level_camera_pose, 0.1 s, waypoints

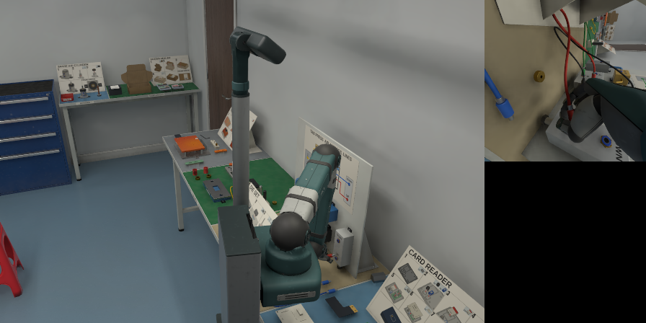R 364 1139 1393, 71 68 18, -34 11 94, 0, tips 18 40 106, 21 49 107, 7 45 62. Base. Camera 2063, 0 44 90, 100 0 0
R591785598571568518466511594000t500500500i500500500m500500500 B500500500

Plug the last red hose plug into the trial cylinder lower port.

R590790598568572515470508595000t501511493i501491494m500499501 B500500499
